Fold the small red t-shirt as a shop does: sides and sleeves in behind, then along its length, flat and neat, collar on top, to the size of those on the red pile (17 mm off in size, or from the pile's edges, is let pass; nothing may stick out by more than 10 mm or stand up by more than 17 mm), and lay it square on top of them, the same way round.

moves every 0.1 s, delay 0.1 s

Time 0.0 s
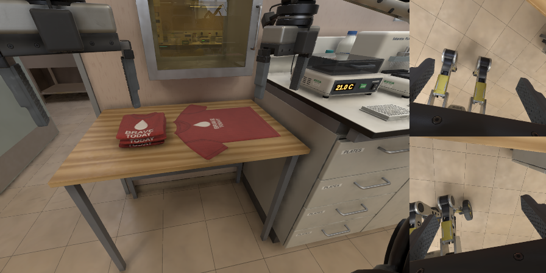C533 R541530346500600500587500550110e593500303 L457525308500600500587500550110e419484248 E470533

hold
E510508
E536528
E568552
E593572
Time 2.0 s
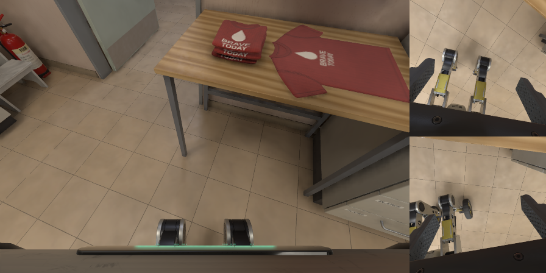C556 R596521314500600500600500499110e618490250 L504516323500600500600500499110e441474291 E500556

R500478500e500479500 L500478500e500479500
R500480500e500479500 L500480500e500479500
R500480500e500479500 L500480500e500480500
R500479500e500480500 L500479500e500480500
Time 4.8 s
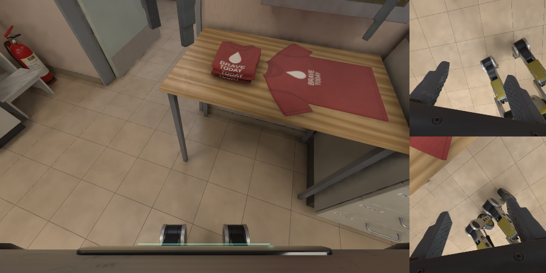C556 R576537321500600500567500426074e615491261 L483535325500600500567500426074e418488295 E500556

R486511505501518500500 L484513501500518500500
R486511506501518500495 L484513502500518500495
R485511505500518500500 L484512502500517500500
R486511505500517500496e495503512 L485512502500517500496
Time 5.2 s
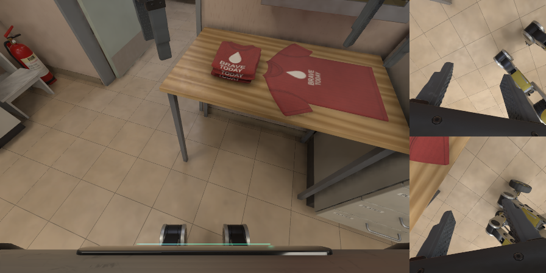C556 R570542323500600500544500410064e613491265 L476540326500600500544500410064e411493295 E500556

R487510505500516500500 L486512501500516500500
R488510504500516501496 L486512501500516500496
R488509504500515501500 L487511502500515500500
R488508504500514500496 L488510502500514501496e491505497
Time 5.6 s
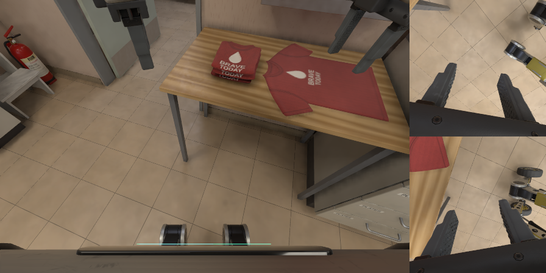C556 R564546325500600500522500402056e610491270 L470545327500600500521500402056e405498294 E500556

R489508504500513500500 L489509501500512501500
R490507503500512500500 L489508501500511500500
R492507503500510500500 L490508501500510500500
R493505503500508500500 L493506501500509500500
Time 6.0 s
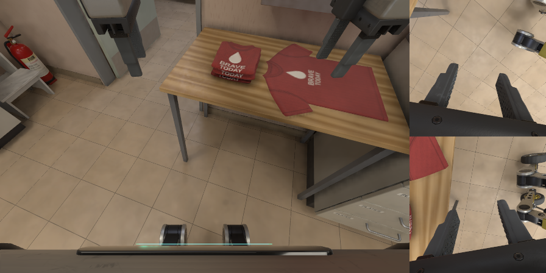C556 R560549326500600500504500400052e608490273 L465549327500600500504500400052e402500293 E500556

R496503501500505500500 L496503500500505500500
R499501500500502500497 L499501500500502500497
hold
hold
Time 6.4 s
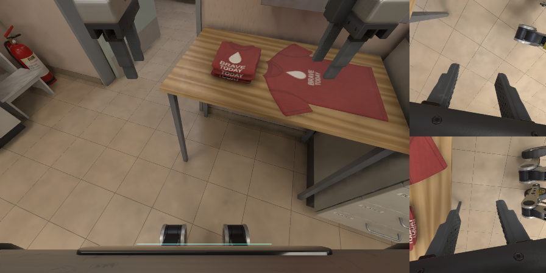C556 R559550327500600500499500400049e607490274 L464550328500600500499500400049e401501293 E500556

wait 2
B500500498
B501500491
B502500481
B502500470
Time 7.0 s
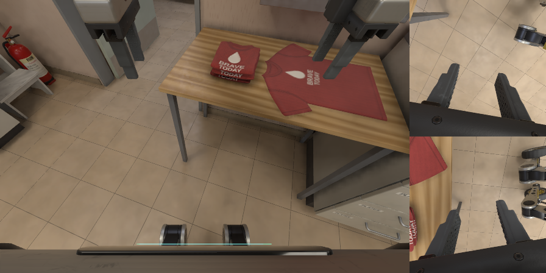C556 R559550327500600500499500400049e607490273 L464550328500600500499500400049e402501294 E500556

B502500460
R501500499 B503500452
L501500500 B504500444
B505500437
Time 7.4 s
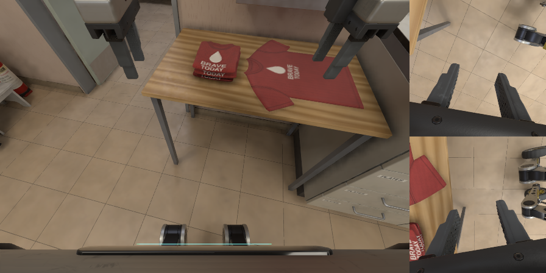C556 R559550327500600500499500400049e607490273 L464550328500600500499500400049e401501293 E500556

B506499431
B506499427
R501500500 B505500423
B505500421
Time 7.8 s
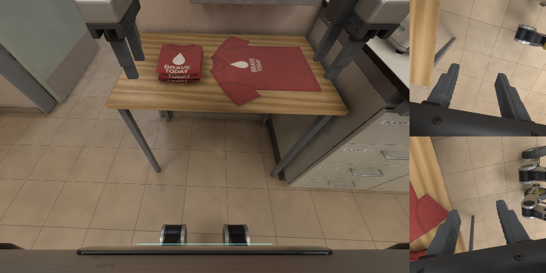C556 R559550327500600500499500400049e609490270 L464550328500600500499500400049e403501296 E500556

L500500500 B506500420
B506499421
B506499423
B505500427
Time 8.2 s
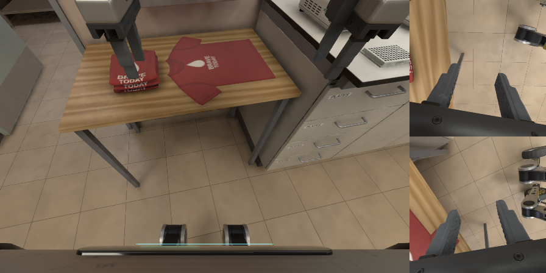C556 R559550327500600500499500400049e609490270 L464550328500600500499500400049e403501296 E500556

B505500431
B505500437
B504500443
R499500500 B503500451
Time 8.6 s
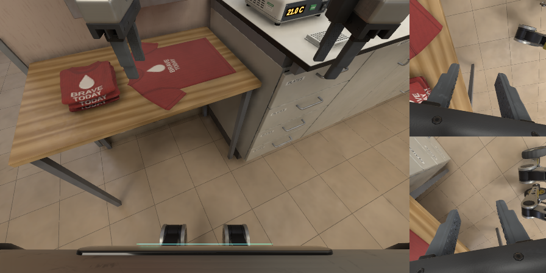C556 R559550327500600500499500400049e608490271 L464550328500600500499500400049e403501295 E500556

B503500460
B503500470
R499500501 L499500500 B502500480
B501500490
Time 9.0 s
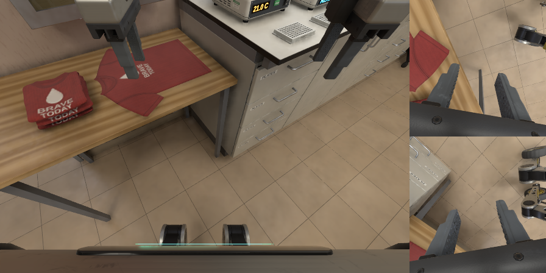C556 R559550327500600500499500400049e607490273 L464550328500600500499500400049e402501293 E500556

B503500497
L499500500 B512500500
B525500501
R500501502500500500500 B537500501
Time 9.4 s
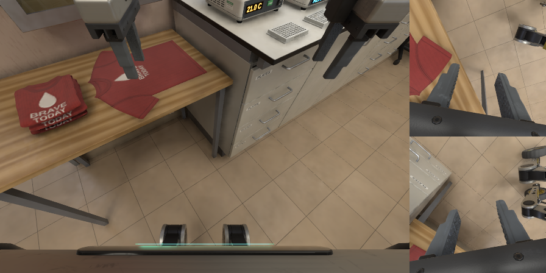C556 R559550327500600500499500400049e607490276 L464550328500600501499501400049e401501295 E500556

B547500500
B555500500
B560500500
B563500500
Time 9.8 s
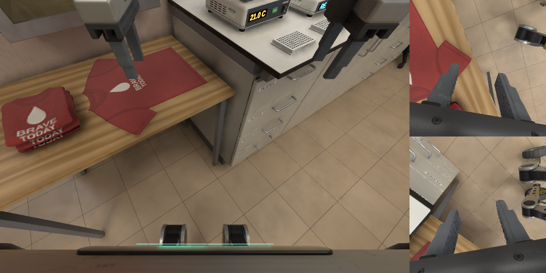C556 R559550327500600500499500400049e607490277 L464550328500600500499500400049e401501296 E500556

B564500501
B563500501
B559500500
B552500500
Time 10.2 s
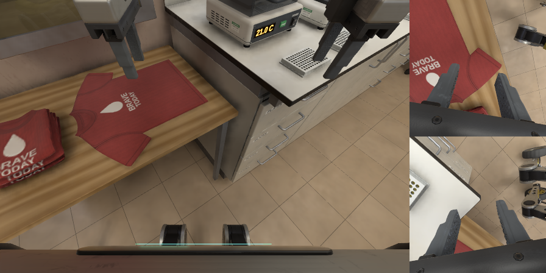C556 R559550327500600500499500400049e607490276 L464550328500600500499500400049e401501296 E500556

B544500500
B534500501
B522500500
B510500500
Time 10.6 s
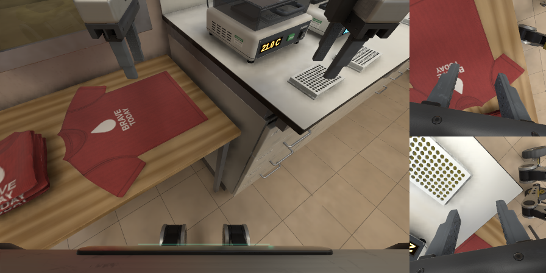C556 R559550327500600500499500400049e607490274 L464550327500600500499500400049e401501293 E500556

B502500505
B502500516
B505500530
R499501502 L499500501 B509500543
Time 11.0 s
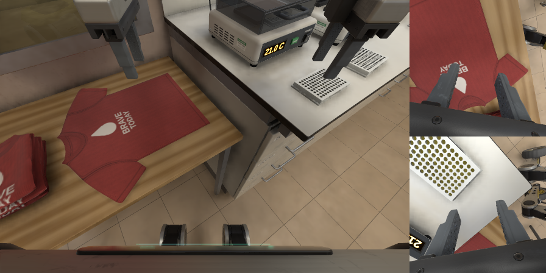C556 R559550327500600500499500400049e606490276 L464550328500600500499500400049e400501292 E500556

L499500500 B511500553
R499500500 B513501562
R499500500 L499500500 B514501569
B514501573
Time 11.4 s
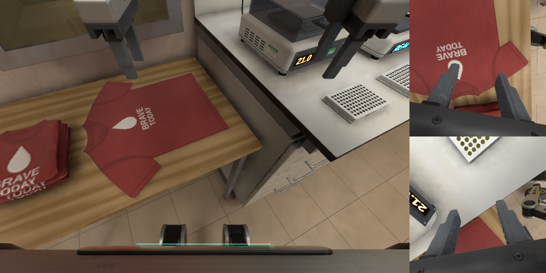C556 R558550327500600500499500400049e605490278 L464550327500600500499500400049e399501291 E500556

B514501574
L500500499 B515501573
B514501570
B512501564
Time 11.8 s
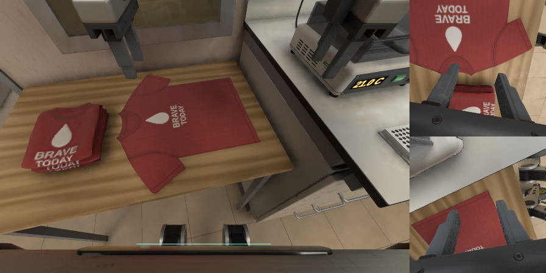C556 R558550327500600500499500400049e605490277 L463550327500600500499500400049e399501291 E500556

B511500555
B509500545
L501500501 B506500534
L501500500 B504500521
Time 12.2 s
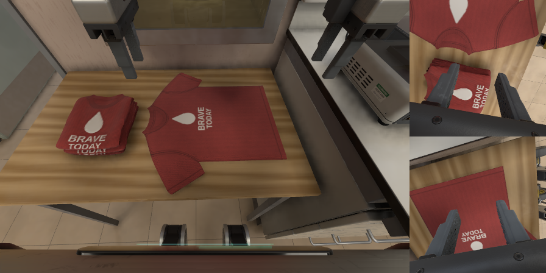C556 R558550327500600500499500400049e606490275 L463550327500600500499500400049e400501291 E500556

R501499499
L502500500
R501500499
hold
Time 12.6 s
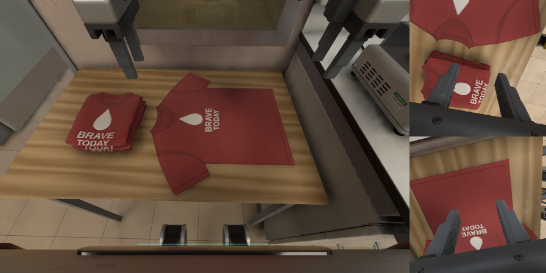C556 R559550327500600500499500400049e607490273 L464550327500600500499500400049e401501293 E500556

hold
hold
R500507499 L500507499
R500515498 L500515499
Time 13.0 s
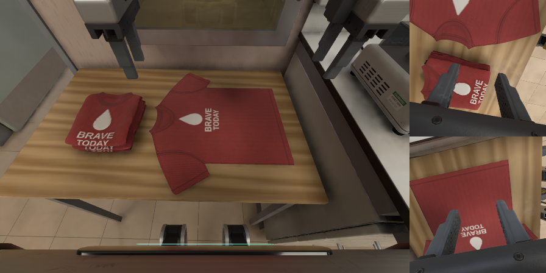C556 R559551327500600500499500400049e607491274 L464551327500600500499500400049e401502293 E500556

R501521498 L500521499
R501524498e506516504 L500523499
R501526498e507518504 L500526498
R501528498e504513504 L500529498
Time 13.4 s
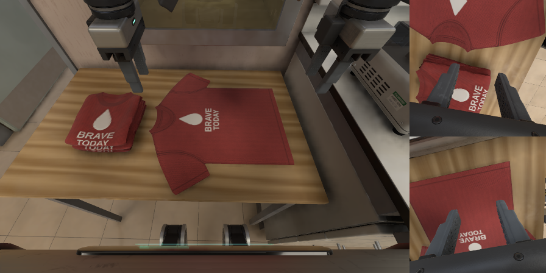C556 R559561326500600500499500400049e609496275 L464561327500600500499500400049e400506294 E500556

R501530497500501500500 L500530498500501500500
R501532496e504516504 L500531498
R501533496e505520504 L500533498
R501533497 L500534498
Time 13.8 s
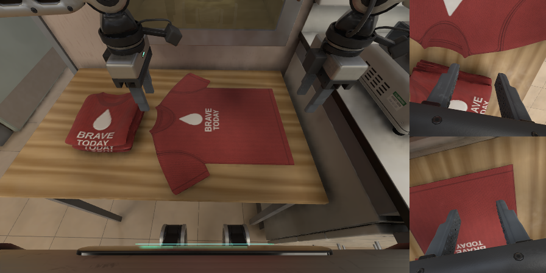C556 R559575324500600500498500400049e611503277 L464575326500600500498500400049e399512295 E500556

R501533497 L500533498
R501533497e502517505 L500533498e501512503
R501533497e503521504 L500533498e502512503
R501532497 L500532498500501500500e502514503
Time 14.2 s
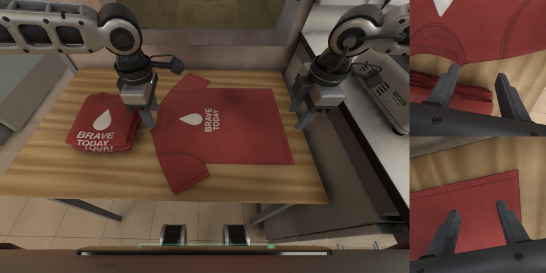C556 R560590323500600500498500400049e612511279 L464590325500600500498500400049e400519296 E500556

R501531497500501500500 L500531498e503514503
R501529497 L500529498
R501527497e500516503 L500527498
R500523498e501517502 L500523499
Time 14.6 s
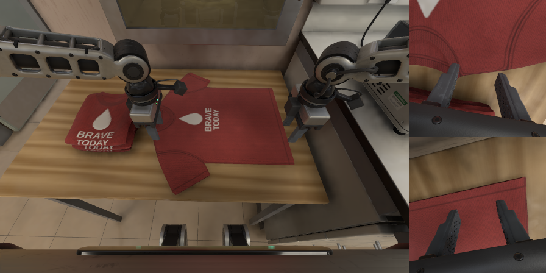C556 R560602322500600500498500400049e611516281 L464602324500600500497500400049e401524297 E500556

R501521498 L500521499
R501517498 L500517499
R500510499 L500510499
hold
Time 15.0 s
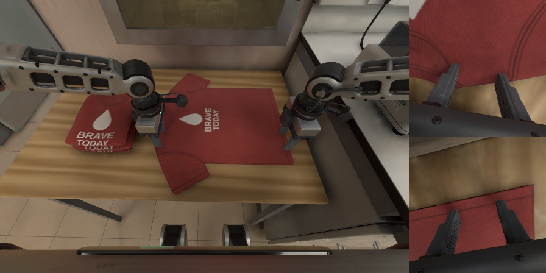C556 R560610321500600500497500400049e611521282 L464610324500600500497500400049e402528298 E500556

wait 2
R500501500 L500501500
R500503500 L500503500
R500505500 L500505500
R500505500 L500505500
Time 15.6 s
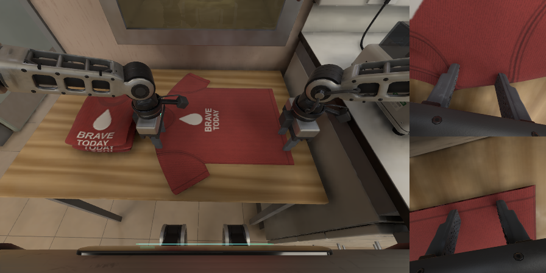C556 R560611321500600500497500400049e611522282 L464611324500600500497500400049e402529298 E500556

R500505500 L500506500
R500506500 L500506500
R500506500 L500505500
R500507500 L500507500
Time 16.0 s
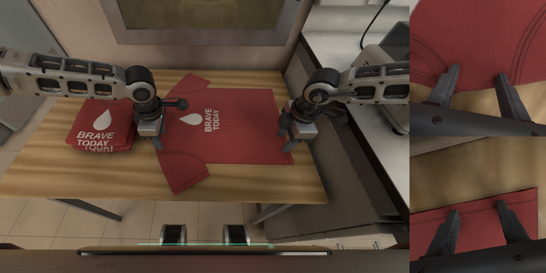C556 R560612321500600500497500400049e610522283 L464612324500600500497500400049e403530299 E500556

hold
hold
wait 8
R500505500 L500505500
R500503500500500501494 L500503500500500500494
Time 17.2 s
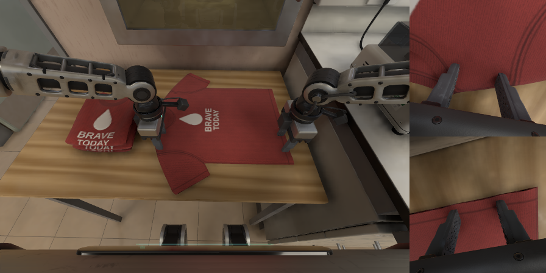C556 R560612321500600500497500400049e610522283 L464612324500600500497500400049e403530299 E500556

hold
hold
hold
R500503500500501500495 L500503500499500500495
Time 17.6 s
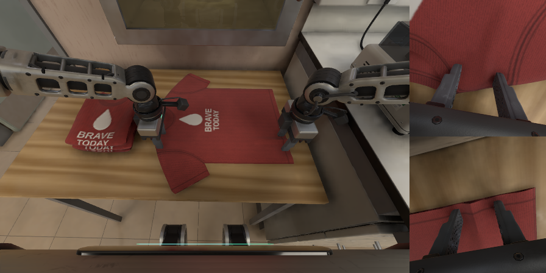C556 R560612321500600500498500400043e611522283 L464612324500600501497501400043e403530298 E500556

hold
hold
R501503499500500500495 L500503499500500500495
hold
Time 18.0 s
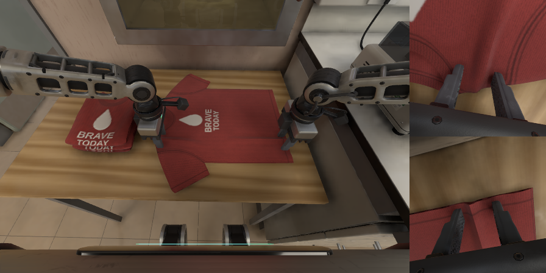C556 R560612321500600501497501400034e611522282 L464612324500600500497500400033e403530298 E500556

hold
R500503500499500500495 L500503499500500500495
hold
L499503499
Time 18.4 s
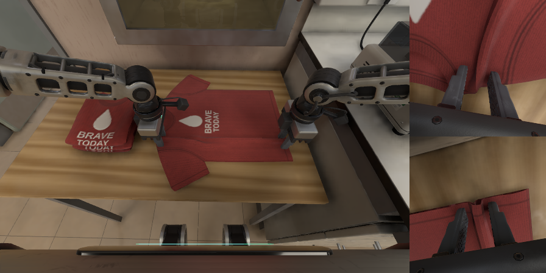C556 R560612321500600500497500400029e611522283 L464612324500600501497501400029e402530298 E500556

hold
R501503499500500500495 L499503499499500501495
hold
hold
hold
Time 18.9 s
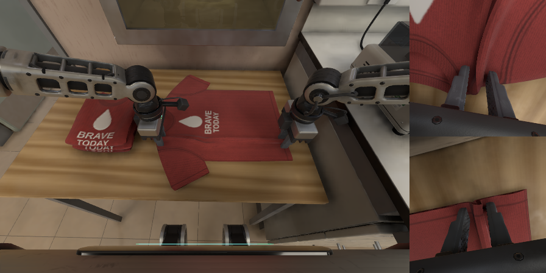C556 R560612321500600501497501400024e611522282 L464612324500600500497500400024e403530298 E500556

R501503500500500500495 L500503499500500500495
hold
hold
L499503500
R500503499499500500494 L499503500499500500494
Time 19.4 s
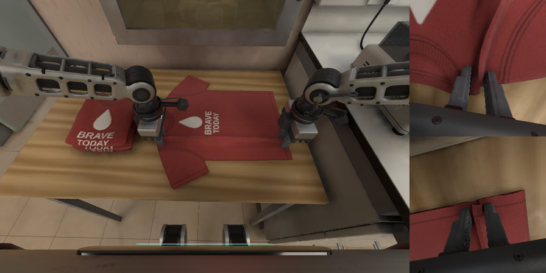C556 R560612321500600501497501400019e611522282 L464612324500600501497501400019e403530298 E500556

hold
hold
hold
R501503499500500500496 L500503499500500500496
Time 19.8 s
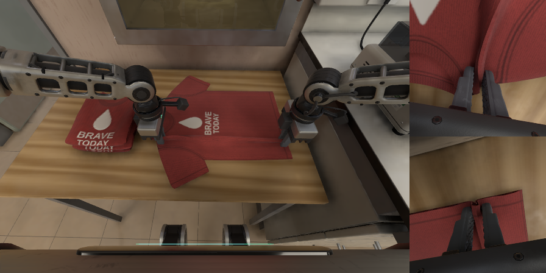C556 R560612321500600500497500400014e611522283 L464612324500600500497500400013e402530298 E500556

hold
hold
hold
R500503500499500500497 L499503499499500501497
R500503500499500500497
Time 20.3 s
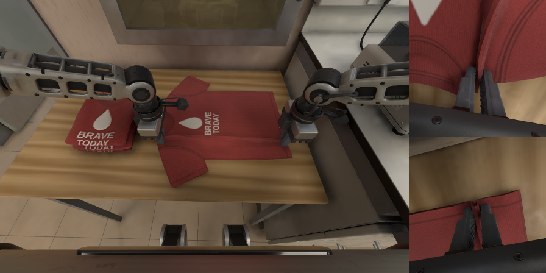C556 R560612321500600501497501400006e611522283 L464612324501600501497501400005e403530298 E500556

L499503499499500500503
R501503499
L499503499500500500495
hold
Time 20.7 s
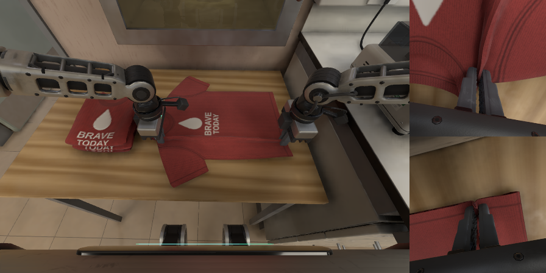C556 R560612321500600500497500400006e611522282 L464612324501600500497500400006e402530298 E500556

hold
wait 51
R501499500 L499498500
R501494501 L499493500
R500489502500500500495 L499489502
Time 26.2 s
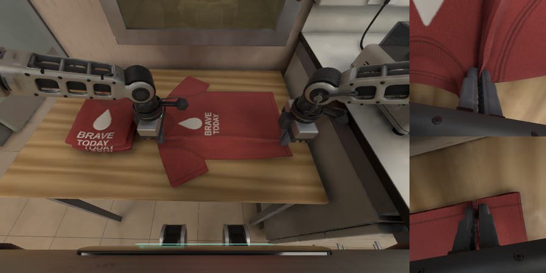C556 R561611321500600500497500400005e611522282 L464611324500600500497500400004e402529298 E500556

R500486502 L500486503
R500485503 L500484503
R500484504 L500484503
R500483505 L500484505
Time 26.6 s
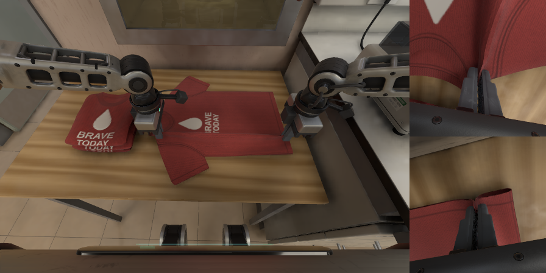C556 R561605322500600500497500400003e612520281 L464605325500600500497500400004e401526297 E500556

R500484505e500496499 L500484506e501489501
R501484507501500499500e500491499 L500483507501500500500
R500483508502500500500 L500483508
R500482509503500500500 L500482509502500500500
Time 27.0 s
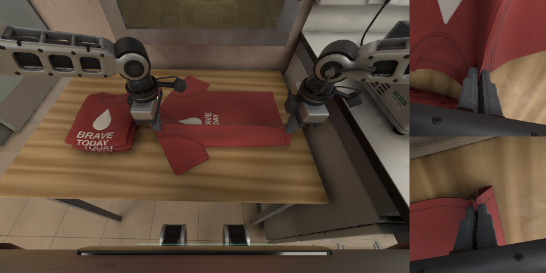C556 R561598325500600501497501400003e612516280 L464598328500600501497501400004e401522297 E500556

R500483510503501500500 L500483510503500500500
R500482512504500500500 L500483512504500500500
R500483512504500500500 L500483513504500500500
R501483513504500500500 L500483513505500501500
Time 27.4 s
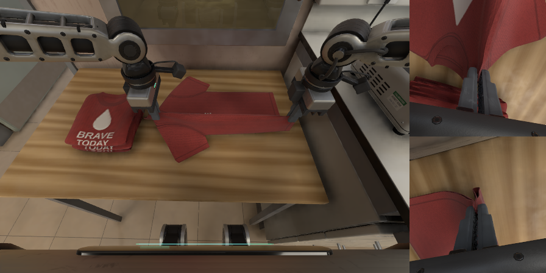C556 R561591329500600505497505400003e612514280 L464591332501600505497505400004e401519297 E500556

R500484514505500500500 L500483513505500501500
R500484513505500500500 L500484513504500500500
R500485513504500499500 L500485513504500500500
R500485513504500499500 L500486513504500500500
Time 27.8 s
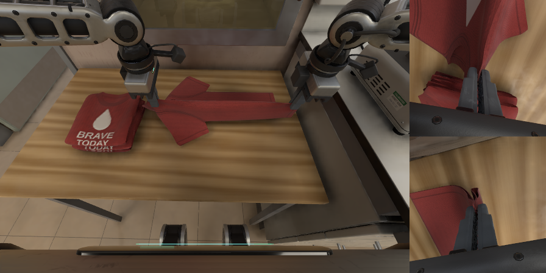C556 R561583335500599513497513401003e611512280 L464583338500599512497512401004e402516297 E500556

R500486513504500500500 L500486513504500500500
R500487513504500500500 L500487513504500500500
R500488512504500500500 L500488513505500500500
R500489512504500500500 L500489512504500500500
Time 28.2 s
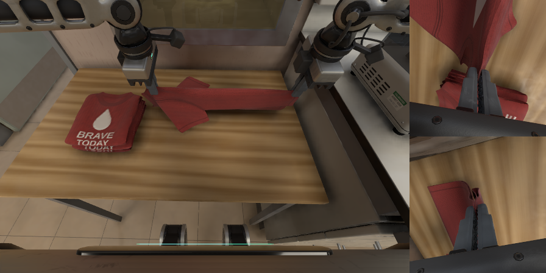C556 R561577341500598518497518402003e610510280 L464577344500598518497518402004e403513297 E500556

R500490512504500500500e497494501 L500490511504500500500e502493501
R500491512504500500500 L500491511504500500500e502493500
R501492510503500500500 L500492511503500500500
R500493509503500500500 L500493509503500500500
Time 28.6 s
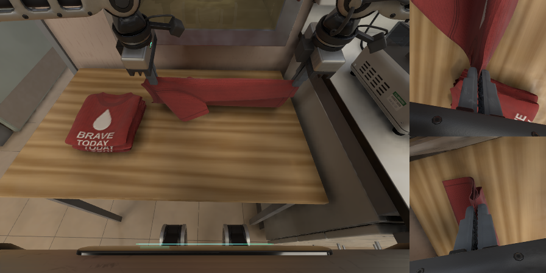C556 R561573345500597523497523403003e610508281 L464573348500597523497523403004e403512297 E500556

R500494508503500500500 L500494508503500500500
hold
R500499502 L500499502
hold
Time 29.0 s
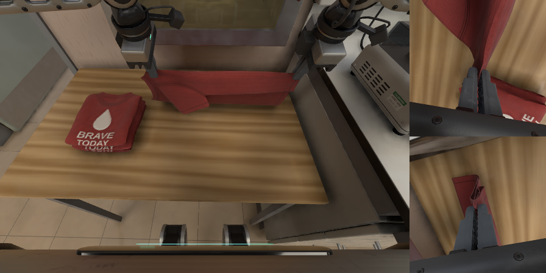C556 R561571348500596526497526404003e609508281 L464571351500597526497526404004e404511298 E500556

hold
hold
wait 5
R501503499 L500502498
R500505497 L500505497
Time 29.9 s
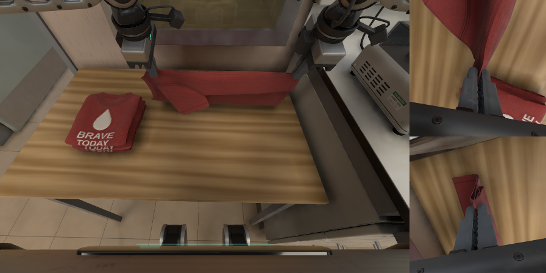C556 R561571348500597526497526404003e609508281 L464571351500597526497526403004e404511298 E500556

R500507496501500500500 L500507497501500500500
R500507497 L500507497
R500507496501500500500 L500507496501500500500
R500507496501500500500 L500508496502500500500
